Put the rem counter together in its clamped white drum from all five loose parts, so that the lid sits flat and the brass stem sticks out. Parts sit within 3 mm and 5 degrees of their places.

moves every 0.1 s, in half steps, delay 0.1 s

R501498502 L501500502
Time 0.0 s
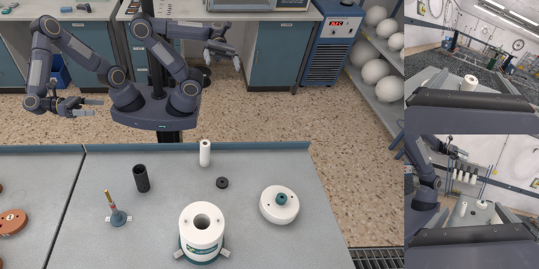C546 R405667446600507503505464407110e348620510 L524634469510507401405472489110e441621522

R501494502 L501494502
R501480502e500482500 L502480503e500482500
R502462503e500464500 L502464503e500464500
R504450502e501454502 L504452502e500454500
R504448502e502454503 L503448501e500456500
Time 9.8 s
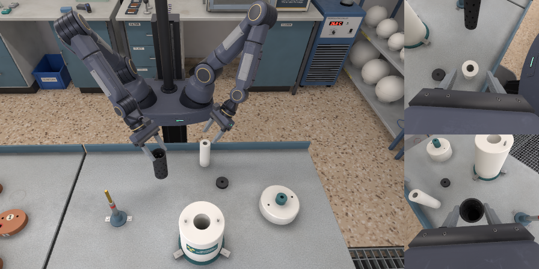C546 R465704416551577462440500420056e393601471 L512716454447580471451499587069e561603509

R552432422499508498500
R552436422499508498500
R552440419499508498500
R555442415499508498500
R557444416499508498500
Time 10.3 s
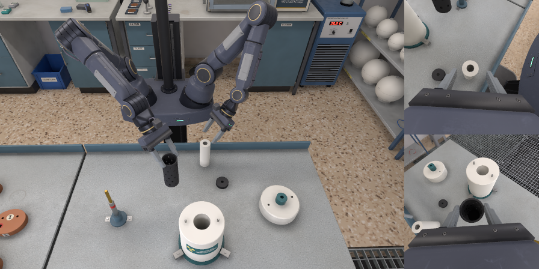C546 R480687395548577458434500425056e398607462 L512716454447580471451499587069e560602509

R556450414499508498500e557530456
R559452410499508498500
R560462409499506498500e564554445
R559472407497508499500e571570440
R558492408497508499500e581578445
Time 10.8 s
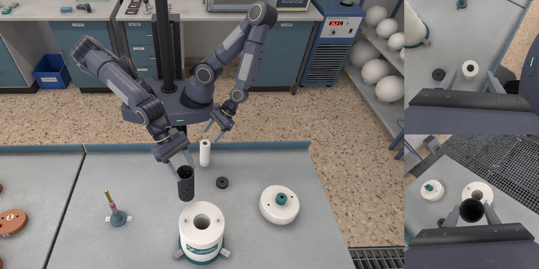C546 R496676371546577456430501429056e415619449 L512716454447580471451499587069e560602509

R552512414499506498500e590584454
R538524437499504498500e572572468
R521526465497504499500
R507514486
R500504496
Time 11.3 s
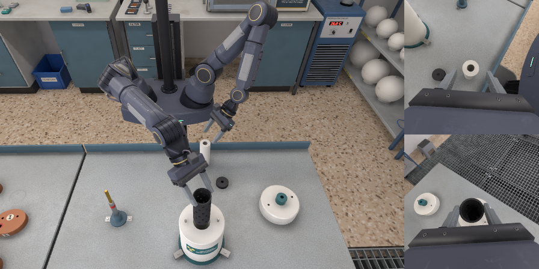C546 R507681355544577454426501432056e430634442 L512716454447580471451499587069e561602509

hold
hold
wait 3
R495496503
hold
hold
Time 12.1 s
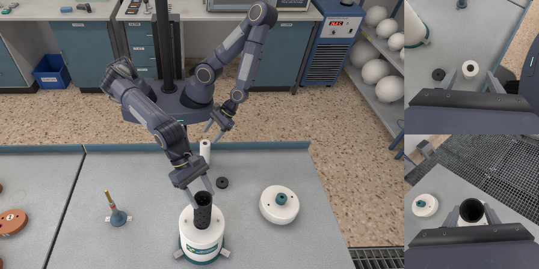C546 R507681354544577453426501432056e430634441 L512716454447580471451499587069e561602509

hold
R497504502 L498500501
R497510502 L496502500
R497514502 L492508498
R499516503 L489512498
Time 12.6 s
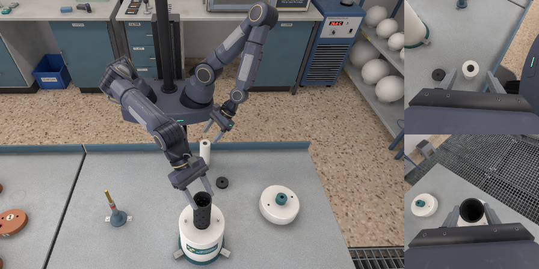C546 R507683354544577453426501432056e429635441 L512717454447580471451499587069e562603508

R498528504 L488514496
R497542502 L487514494
R496560500 L486516493497500499500
R497574502 L487516494
R497584502 L488514496
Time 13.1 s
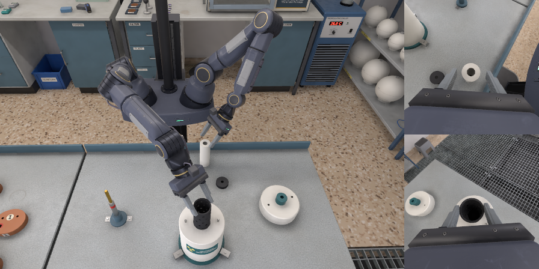C546 R507697354544577453426501432056e428639439 L509721452447580470451500587069e567609502

R498580504 L488512496
R498568504 L491508497
R497552502 L494504499
R497534502
R498522504 L497500502
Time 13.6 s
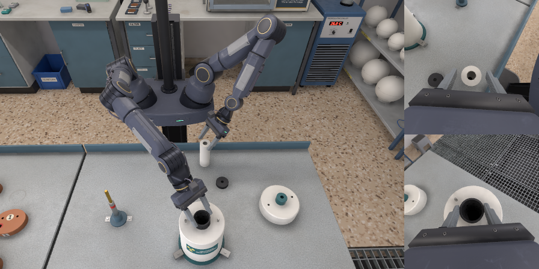C546 R506714354544577453426501432056e428646436 L507724451447580470451500587069e569612499

hold
hold
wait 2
R498498501
R498498501500500500521 L499498503500500500460
L499498503500500500460
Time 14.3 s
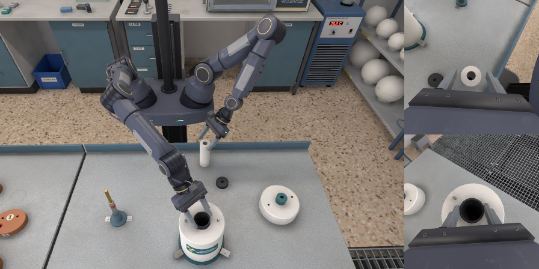C546 R507715354544577453426501432056e429647436 L507724451447580470451500587069e569612499

L498500501500500500460
hold
L498498501500500500460
L499498503499500498490
R494494506 L497490499499500498490
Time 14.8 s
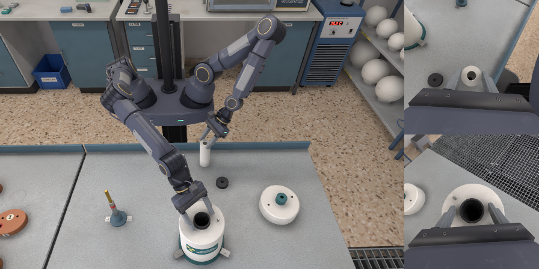C546 R507715354544577453426501432077e429647436 L507724451447580470451500587047e569612499

R489484512 L497478495500498500490
R478466521e479456511 L496460479500496500500
R465444534499502498500e465430520 L498438456500494500500
R447434543499504498500e452416529 L496426434499492498500
R428438544500508500500 L495424422497490499500
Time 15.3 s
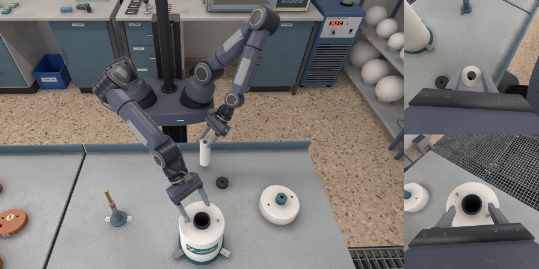C546 R499705360544576452425501433077e421633440 L507712442449580468447500585047e557602501

R415448542500510500500 L496426412498488501500
R406458542500512500500 L497428407498488501500
R401468538500512500500 L494430406500488500500
R398476534498512501500 L493434407500488500500
R393482533497514499500 L494436402497486499500
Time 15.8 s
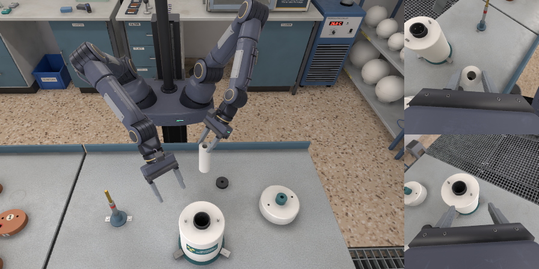C546 R475695370538576447419500442077e405614453 L506694417452580464439500579047e549598498

R395488532499514498500 L495440403497486499500
R390494533500514500500e453464549 L496440398498486501500
R392500531498512501500 L495444399500486500500
R392506529498514501500 L495448396498486501500e484520439
R394512528498514501500 L493452397497488499500e483524437
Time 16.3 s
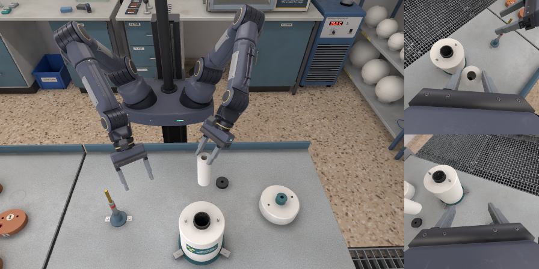C546 R446694378532574441412500452077e392605466 L505679390457580458430500571047e544600485

R396520526499514498500 L497458392497488499500
R397528528499512498500 L496462391498488501500
R405540526498510501500 L495474392498488501500
R421552522498510501500 L495490399497490499500
R443550515500508500500 L496506417497492499500
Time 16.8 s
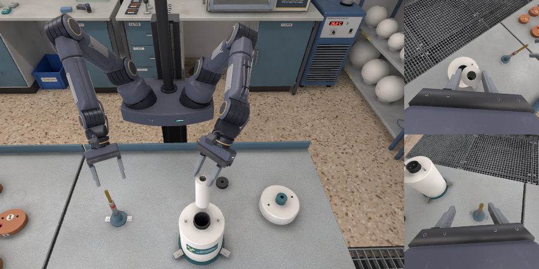C546 R421703383526573437407500462077e386603471 L504672362462580454423500564047e536610465

R467540512500506500500 L500514445
R485522507 L501512476
R496508505 L503504493498498501500
R499500503
hold
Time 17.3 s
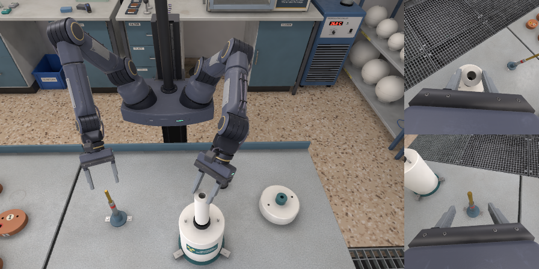C546 R416709385524573436406500465077e388604469 L504675354463579452421500562047e534615459

hold
R502502499500500500463 L499504503
R502506496 L498510504
R506512491 L498514504
R509516487 L499516503
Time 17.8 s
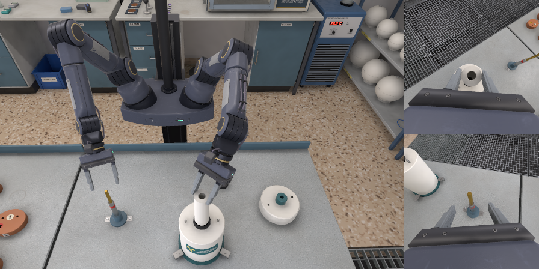C546 R417711384524573437406500465068e389605467 L504677354463579452421500562047e534616459

R508518483 L501528502
R506518484 L501542502501500502500
R506518484 L501562502
R508520483 L502582503
R509520485 L502590503
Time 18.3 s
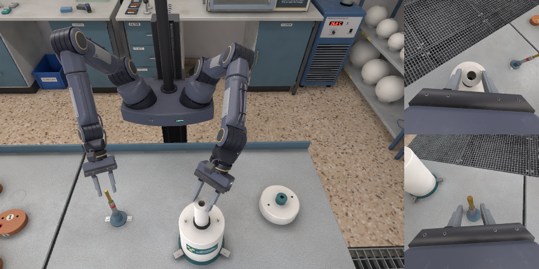C546 R419716379524573437406500465040e392609460 L504691353462579452421500562047e536620456

R507518486 L500590504e514542474
R506512491 L500576504
R503506493 L499560503
R502502499 L499538503
L499520503
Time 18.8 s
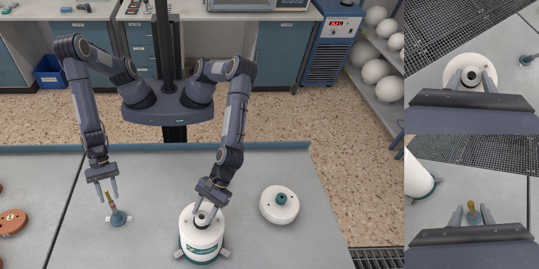C546 R421719376524573437406500465040e395612457 L504710353462579452421499562047e538628451

L500506504
hold
hold
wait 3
R501500502
hold
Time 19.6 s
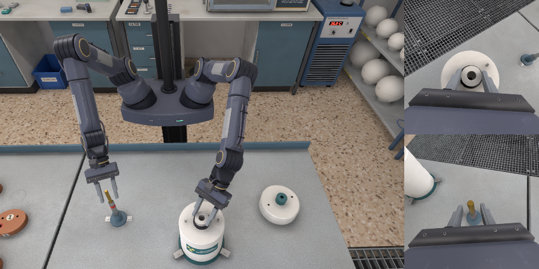C546 R420719376524573436406500465040e395612457 L504711354462579452421499562047e539629451

hold
hold
R501498502499500498460 L499500503502500499530
hold
hold
hold
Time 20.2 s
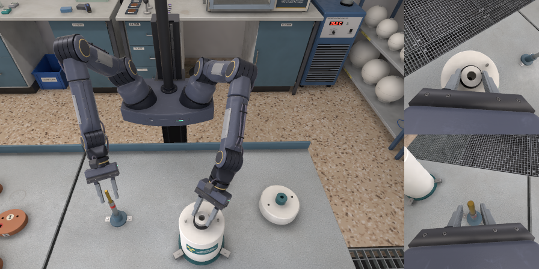C546 R421719376524573436406501465029e395612457 L504711354462580453421499562064e538629451

hold
hold
R500498504
hold
R499490503 L503492505
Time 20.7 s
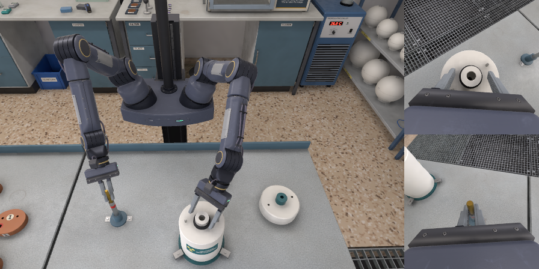C546 R421719376524573436406500465011e395612457 L504712354462580453421499562077e538629451

R501476502 L508480512
R502454503 L516466521
R504430502 L522456531
R519414497500498500500 L526468548500496500500
R544410491500496500500e482482531 L526498566500490500500
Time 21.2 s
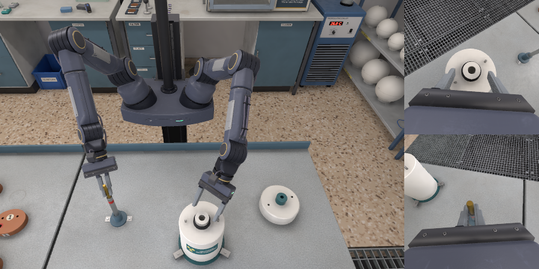C546 R422706375524573436407500464011e387607465 L509704360463580452421500561077e541621457

R567418486500496500500e511484514 L529530579500486500500
R587422480498494501500e523488502 L534548590500482500500
R589428476498494501500e529496493 L532554594500480500500
R594432476499494498500 L529558598500478500500
R596438479499494498500 L527560594500478500500
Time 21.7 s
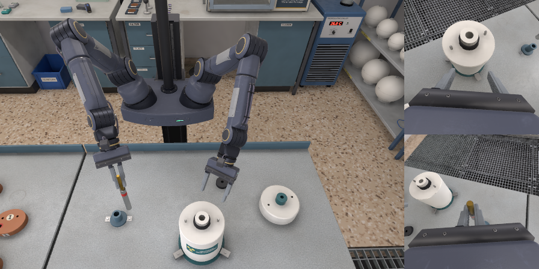C546 R443686370527573438408500460011e393605466 L516716383472580446412500547077e548614468

R596444476499494498500 L528560591502478499500
R598448475497494499500 L528562591502478499500
R603450475498494501500 L526564593502476499500
R604456476500494500500 L525564591500478500500e534528497
R603460475499494498500 L527564590500478500500e538538492
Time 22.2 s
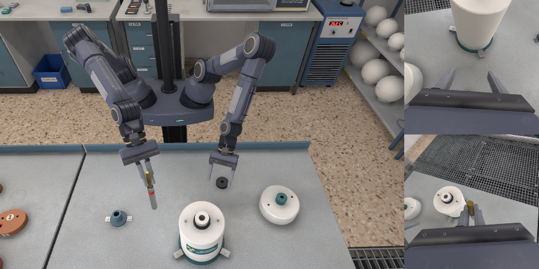C546 R470673363530573439411500455011e406608458 L524733407484580442404500527077e557618471

R604468474499494498500 L525564586500480500500e541548490
R607474474499494498500 L523562580500482500500
R604484474500494500500 L519552566500486500500
R600494474497494499500 L513536546501492497500
R582504480497496499500 L506520527501496497500
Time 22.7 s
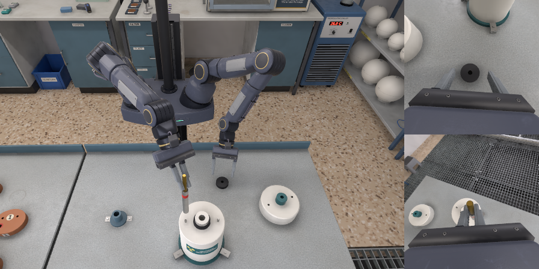C546 R499668356534574441413500450011e426620449 L529748425492580440401500513077e567630469

R555508486
R526504493
hold
hold
hold
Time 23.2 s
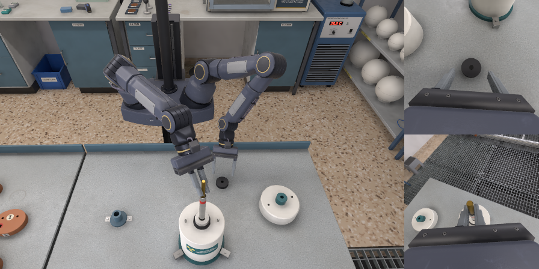C546 R507670354534573441414500449011e434626447 L529749427493580441401501513077e567632469

hold
hold
R497496502
hold
hold
R497498502
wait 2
R496504505 L498500501
R496512505 L499504498
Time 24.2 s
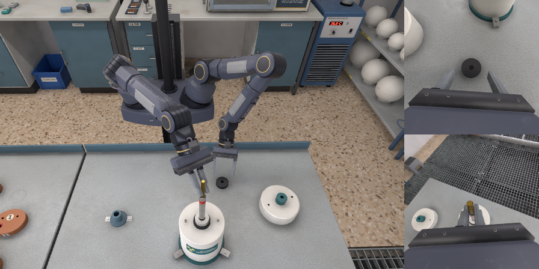C546 R507670353534573441414500450011e434626447 L529749427493580441401500513077e567632469

R495514503 L498508494
R497516502e504502500 L496512491
R497526502503500501500 L497516488
R498542501 L496518486
R498564501 L496518486
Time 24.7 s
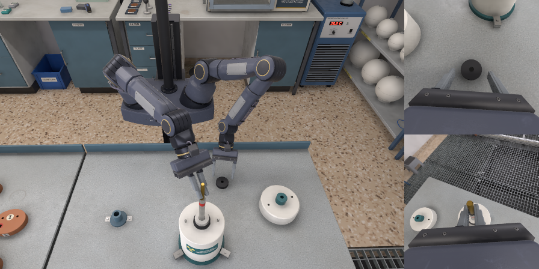C546 R506676354534574442414500450011e434628446 L529752424493580441401500512077e567636466

R497580502 L497516488
R498590504 L498516489
R498588504 L498514489
R498576504 L497510492
R497558502 L497506495
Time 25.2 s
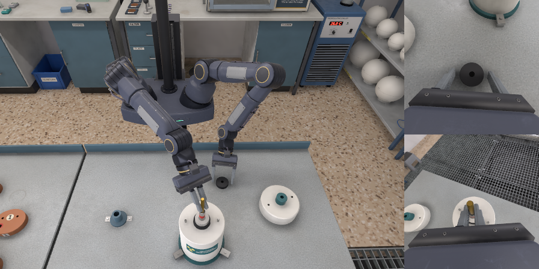C546 R506698354534574442414500449011e435634443 L529757420493580441401500513077e567640463

R497536502e508516495
R497520502e508510497
R499506503e506508498
Re502506499
hold
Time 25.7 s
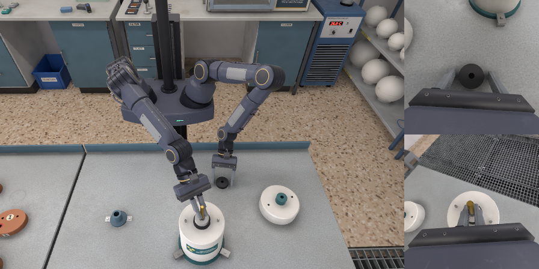C546 R506706353534574442414500449011e436636442 L529758420493580440401501513077e567641463

R498500504
hold
R498500504500500500529 L498498501500500500460
L498498501500500500460
L498498501500500500460
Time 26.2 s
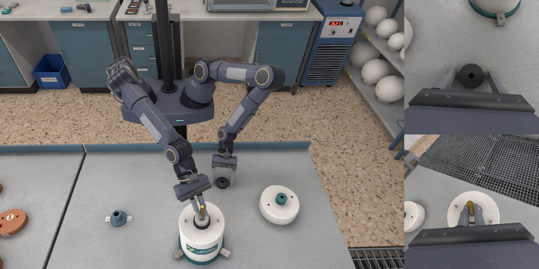C546 R506706354534574442414500449019e436636442 L529758420493580441401500513077e567641463

R498498501
L499498503500500500460
L499498503500500500460
R498496504 L498496501500500500490
R494490509 L497484499500500500490
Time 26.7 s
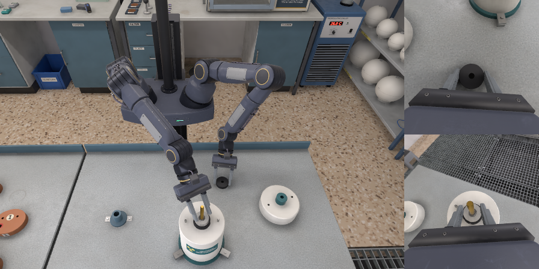C546 R506706354534574442414500450040e436636442 L529758420493580441401500512057e567640463

R489480516 L495470496500502500490
R481462529 L490444485500504500500
R471452540 L486424471499506498500
R451456546 L483408459499508498500e451410527
R428470546 L480404454500510500500e446410530
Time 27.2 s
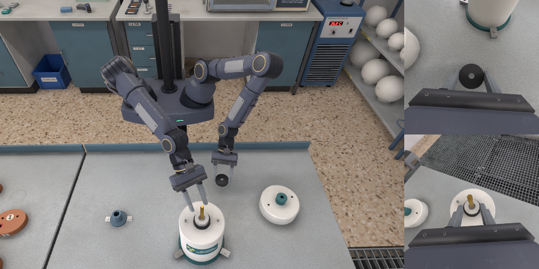C546 R500697361534574442414500450040e429623448 L527742414491580441401501517057e560625467

R414484543 L478404447500510500500e444420531
R408490542 L479406445500510500500e441430531
R404496543 L477406441500510500500e436438527
R404496540 L476408440500510500500
R411500538 L474410438497510499500
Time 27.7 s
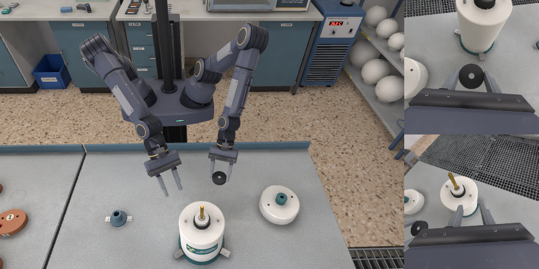C546 R476695371534573441414500450040e413610457 L521718399485580442403500526057e544606475

R422502534 L473414436497512499500
R444500524 L473414432500512500500
R466498514 L472418430500510500500e452488495
R484500508 L472424427499510498500e463498486
L474430426500510500500e469508475
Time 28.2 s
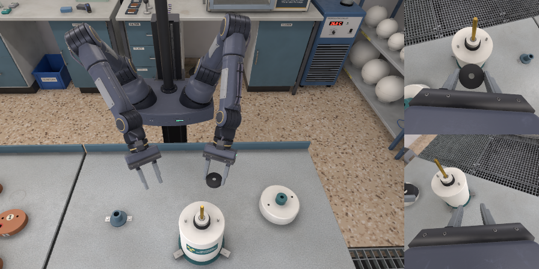C546 R463695377534574442414500449040e404606461 L514697381480580444406501535057e531601475

L469434418500510500500e469518463
L467448415500510500500
L465468413497508499500
L470488420497506499500
L479504442498504501500
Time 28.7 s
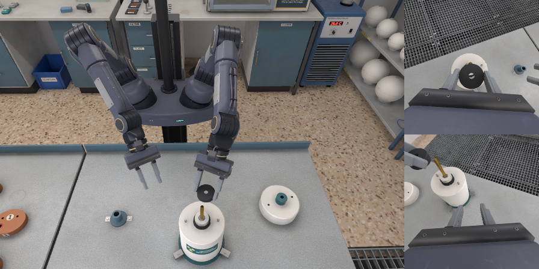C546 R463695376534574442414500450040e404606461 L506686358475580446410501543057e523609463

L488510467498504501500
L496506486
hold
L499498503
hold
hold
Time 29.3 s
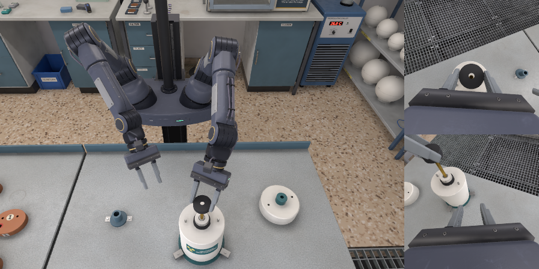C546 R463695377534574442414500449040e404606461 L504687353474580446410501544057e522613459

hold
R501498502
hold
R501500502
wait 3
L499512503502500499500
L498526504
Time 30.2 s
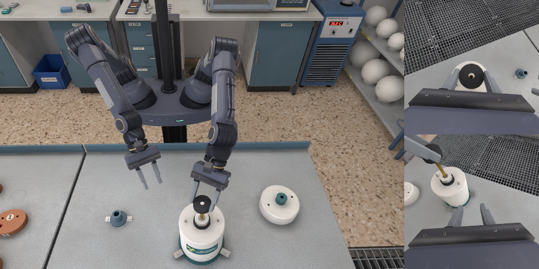C546 R464695376534574442414500449040e404606461 L504688353474580446410501544057e522613458

L499530503
L499526503
L499532503506500498500
L498542501513500494500
L497552499515500493500
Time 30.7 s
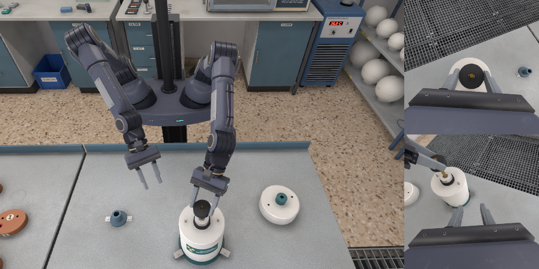C546 R464695376534574442414500450040e404606461 L504698353476583451410500544057e520617454

L497554499510500494500
L498542501505500497500
L501528502
L501518502
L499516503498500501500
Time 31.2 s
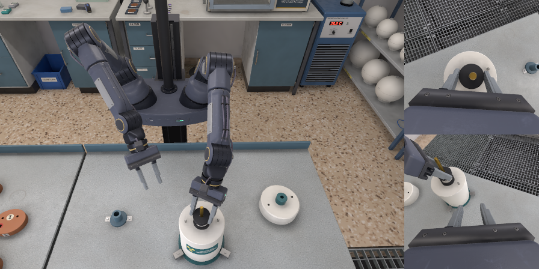C546 R464695376534574442414500449040e404606461 L504708353478586455410500544057e518622450

L499516503489500505500
L500516504480500510500
L503508505484500508500
hold
L499500503
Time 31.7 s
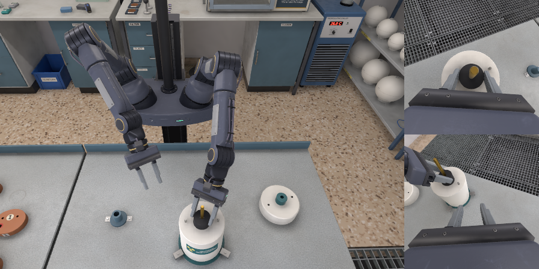C546 R464695376534574442414500449040e404606461 L505711353474580446410500544057e525622451

hold
L499500503500500500520
hold
hold
hold
hold
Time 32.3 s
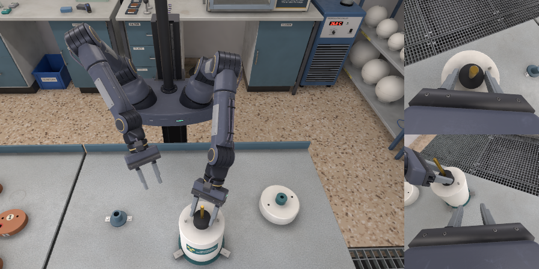C546 R464695376534574442414500449040e404606461 L504712353474580447410500544075e524622451

hold
L499496503
L504486509
L506474517
L513460527
L521456536500498500500
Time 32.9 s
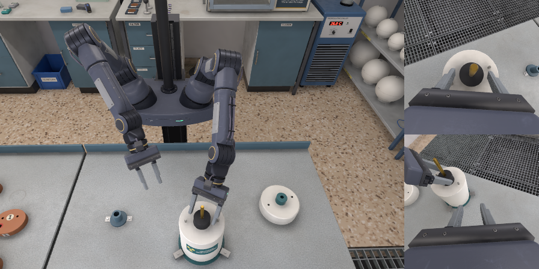C546 R464695376534574442414500449040e404606461 L505708356474580446410500544077e526618455

L541472542500496500500
L562498545500494500500
L582518547498490501500
L592526550498488501500
L596532553498486501500
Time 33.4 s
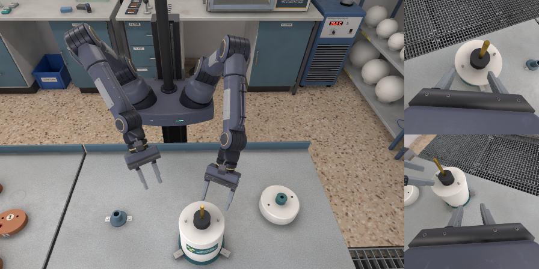C546 R464695376534574442414500449040e404606461 L521706367477580444408500539077e537612464

L595534551498486501500
R499498503 L592536548498486501500
L593536549498486501500
L593536549497486499500e574522533
L596536550497486499500e573526536
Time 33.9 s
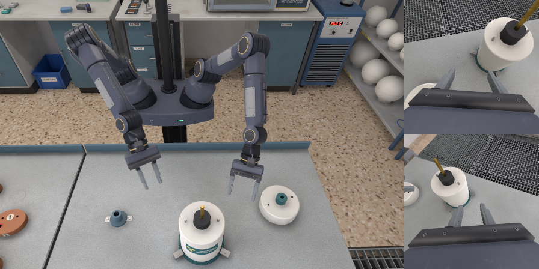C546 R464695376534574442414500449040e404606461 L546716380484579440404500527077e555615472

L596536550498486501500e569530537
L596538550498486501500e565532539
L595536548498486501500e562536541
Re502502499 L594536547498486501500e560538542
L589532545497488499500
